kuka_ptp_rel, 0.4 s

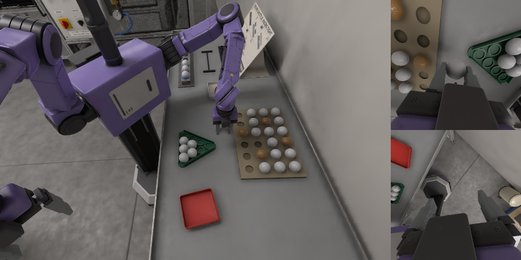R joints 166 -15 -45 96 52 -102 -13, 407 -421 1225, 0 0 -100, 0 -100 0, 94. L joints 128 44 51 117 -47 -82 38, 442 168 975, 1 0 -100, -72 -69 -1, 41. Torso joints 753. Base. Camera 704 -244 1623, -44 41 -80, 74 67 -7

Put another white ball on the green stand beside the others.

R: PTP_REL {A1 -0.01, A2 -0.05, A3 0.02, A4 0.09, A5 -0.01, A6 0.10, A7 -0.06}
L: PTP_REL {A1 -0.40, A2 -3.42, A3 4.34, A4 10.38, A5 -2.48, A6 2.57, A7 -1.54}
L: GRIP(1.4)
